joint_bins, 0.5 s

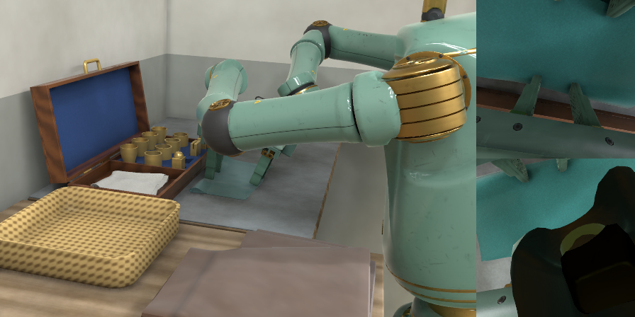R joints 111 24 -110 127 -145 91 -106, 448 -62 16, 36 5 -93, 13 -99 0, 43. L joints 87 -1 -75 74 103 -120 -61, 553 -52 15, 10 0 -99, -14 99 -1, 41. Torso joints 200. Base. Camera 64 1033 411, 35 -89 -29, -92 -38 5

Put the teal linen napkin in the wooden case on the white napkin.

127 128 127 127 127 128 128 92 128 128 128 129 128 128 128 95 128 128 128 128
